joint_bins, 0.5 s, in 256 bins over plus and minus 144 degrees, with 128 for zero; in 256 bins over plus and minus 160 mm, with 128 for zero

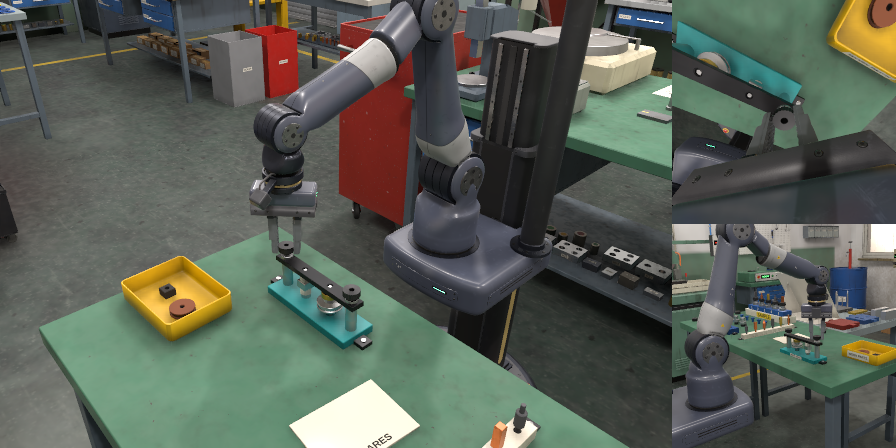R joints 6 24 88 0 68 130, 479 -42 920, 0 0 -100, 69 -72 0, 28. Torso joints 397. Base. Camera 999 660 1475, -58 -64 -51, -74 67 1

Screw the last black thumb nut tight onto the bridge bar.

128 128 128 128 128 159 100 128 128 128 128
